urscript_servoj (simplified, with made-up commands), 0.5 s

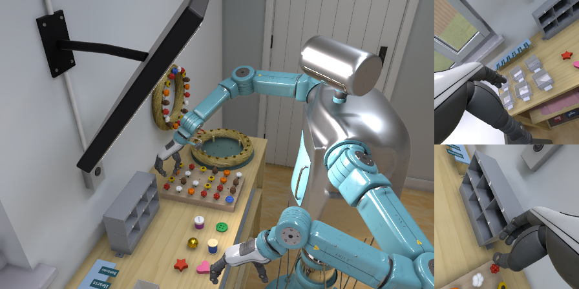R joints 93 27 -110 77 67 -39 45, 608 -118 143, 0 0 -100, 93 37 0, 26, tips 16 26 124, 24 67 125, 7 67 124. L joints -62 65 77 135 76 -69 22, 323 441 273, 0 0 -100, -100 0 0, 96, tips 15 12 123, 21 -106 124, 4 -106 125. Torso joints 383. Base. Camera 333 990 1026, 6 -83 -56, -100 -7 -1
right: servoj([1.6154, 0.4723, -1.9135, 1.3506, 1.1629, -0.6869, 0.7791])
right: rq_move(186)
right: set_thumb([0.016, 0.026, 0.124])
right: set_index([0.024, 0.067, 0.125])
right: set_middle([0.007, 0.067, 0.124])
left: servoj([-1.0777, 1.1301, 1.3492, 2.3557, 1.3289, -1.2025, 0.3784])
left: rq_move(0)
left: set_thumb([0.015, 0.012, 0.123])
left: set_index([0.021, -0.106, 0.124])
left: set_middle([0.004, -0.106, 0.125])
set_torso([0.383])
set_base([0.000, 0.000, 0.0000])

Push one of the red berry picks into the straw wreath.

right: servoj([1.4380, 0.4435, -1.8489, 1.0095, 1.4912, -0.5182, 0.1839])
right: rq_move(175)
right: set_thumb([0.015, 0.024, 0.125])
right: set_index([0.023, 0.069, 0.125])
right: set_middle([0.007, 0.070, 0.126])
set_base([0.000, 0.000, -0.0001])
